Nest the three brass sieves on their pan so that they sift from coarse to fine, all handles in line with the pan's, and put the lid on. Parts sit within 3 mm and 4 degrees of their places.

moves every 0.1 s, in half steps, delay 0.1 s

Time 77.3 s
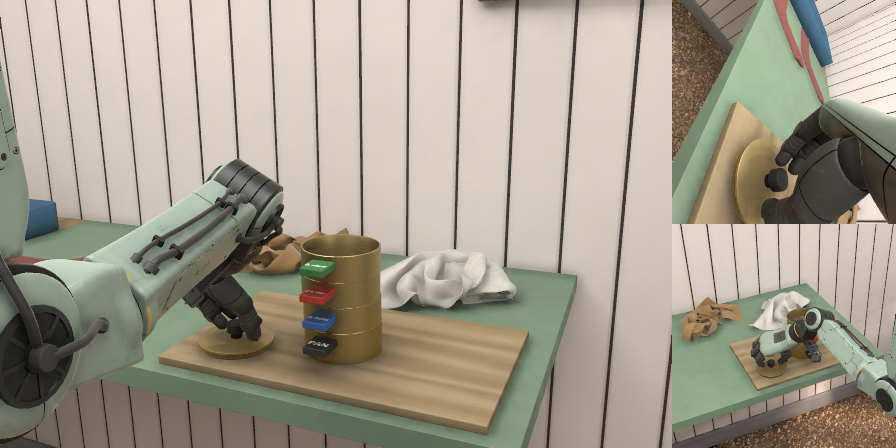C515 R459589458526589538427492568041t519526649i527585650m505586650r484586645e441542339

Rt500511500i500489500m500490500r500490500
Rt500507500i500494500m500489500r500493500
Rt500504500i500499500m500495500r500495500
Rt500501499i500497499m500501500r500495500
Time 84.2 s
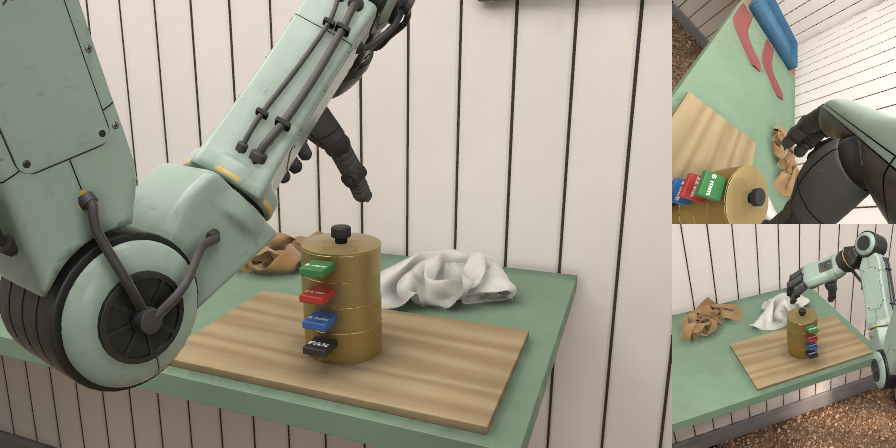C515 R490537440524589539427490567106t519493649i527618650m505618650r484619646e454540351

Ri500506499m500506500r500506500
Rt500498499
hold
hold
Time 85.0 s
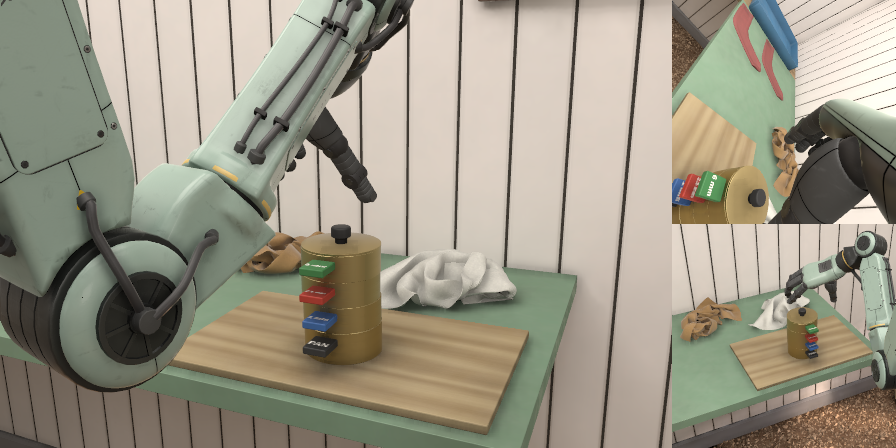C515 R489537440524589539427490567116t519486647i527625649m505626650r484626646e454540351

hold
hold
hold
hold
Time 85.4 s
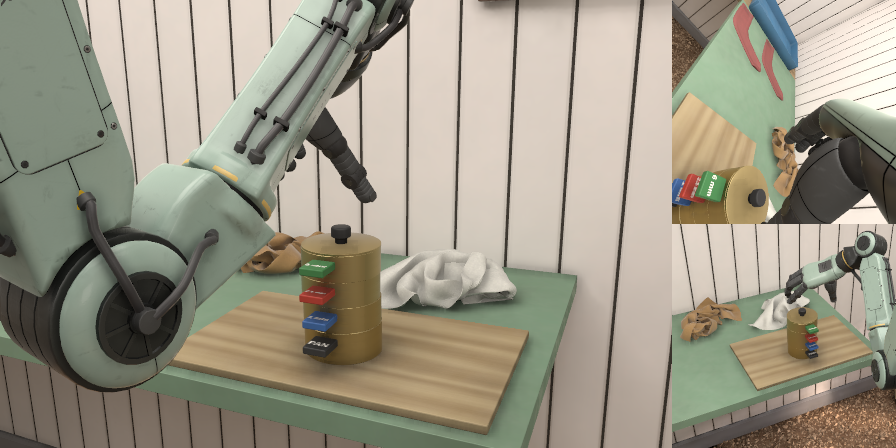C515 R489537440524589539427490567116t519487647i527625649m505626650r484626646e454540351

hold
hold
hold
hold
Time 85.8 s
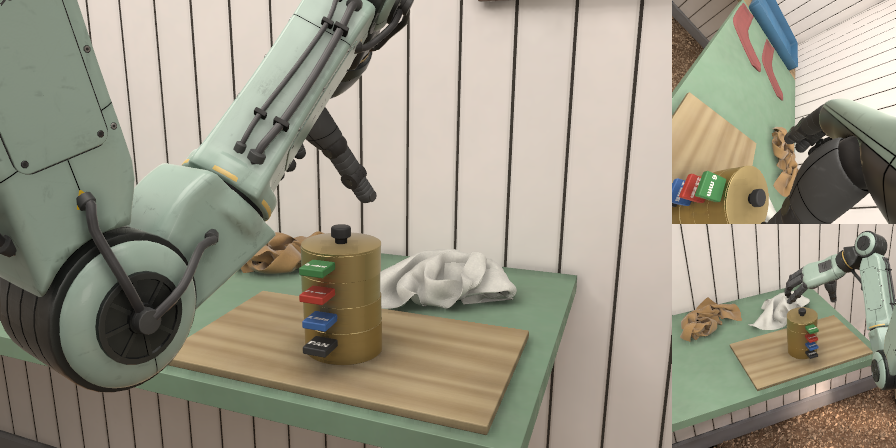C515 R489537440524589539427490567116t519487647i527625649m505626650r484626646e454540351

done
